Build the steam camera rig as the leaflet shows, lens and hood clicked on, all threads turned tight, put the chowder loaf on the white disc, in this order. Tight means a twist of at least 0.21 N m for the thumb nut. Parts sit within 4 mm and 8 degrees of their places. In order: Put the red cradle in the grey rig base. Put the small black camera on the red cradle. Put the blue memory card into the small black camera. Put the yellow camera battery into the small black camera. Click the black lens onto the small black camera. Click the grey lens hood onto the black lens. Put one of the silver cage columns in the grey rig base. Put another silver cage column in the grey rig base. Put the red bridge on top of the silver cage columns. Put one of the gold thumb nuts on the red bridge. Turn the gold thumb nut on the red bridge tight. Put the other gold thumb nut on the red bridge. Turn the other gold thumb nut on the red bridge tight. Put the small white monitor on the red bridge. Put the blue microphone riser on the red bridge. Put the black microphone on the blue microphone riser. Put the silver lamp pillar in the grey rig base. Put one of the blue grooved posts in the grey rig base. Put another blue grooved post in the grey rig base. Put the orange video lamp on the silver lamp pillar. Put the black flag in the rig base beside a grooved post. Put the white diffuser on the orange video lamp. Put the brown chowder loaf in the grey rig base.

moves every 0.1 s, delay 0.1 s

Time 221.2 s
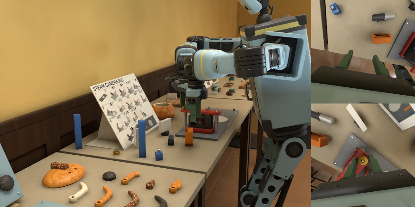C513 R533610671501600501444500583037e553540744 L540604603501600500537500593059e576539536

R500500499500444500500
R500501499500444500500e500500500
R500500500500444500500
R500499500500444500500
R500500500500445500500e500500501
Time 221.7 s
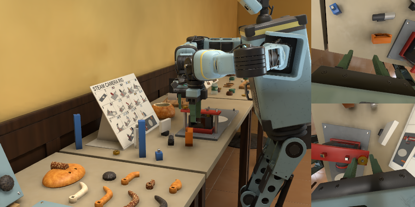C513 R533610671501600501402501480037e553540743 L540604603501600500537500593059e576539536

R500500500500445500500
R500500500500444500500
R500500500500444500500e500499501
R500500501500444500500
R500500500500444500500
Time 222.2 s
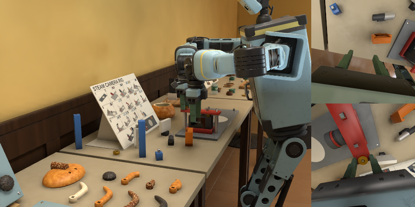C513 R533610671500600501468501405037e553540743 L540604603501600500537500593059e576539536

R500500500500444500500e501499500
R500500500500444500500
R500500500500446500500
R500501500500457499500e499500501
R500500500500469500463
